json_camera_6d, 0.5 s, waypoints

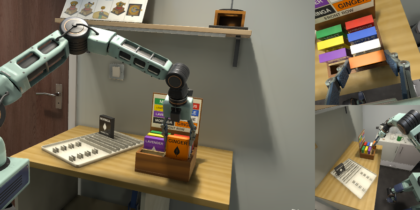R 80 128 1073, 6 78 62, 96 13 -25, 86. Base. Camera 503, 8 -98 -21
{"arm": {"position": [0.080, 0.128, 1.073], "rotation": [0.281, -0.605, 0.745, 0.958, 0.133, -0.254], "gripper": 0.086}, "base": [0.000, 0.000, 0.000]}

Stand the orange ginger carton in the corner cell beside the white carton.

{"arm": {"position": [0.078, 0.159, 1.080], "rotation": [0.285, -0.600, 0.748, 0.957, 0.131, -0.260], "gripper": 0.083}, "base": [0.000, 0.000, 0.000]}
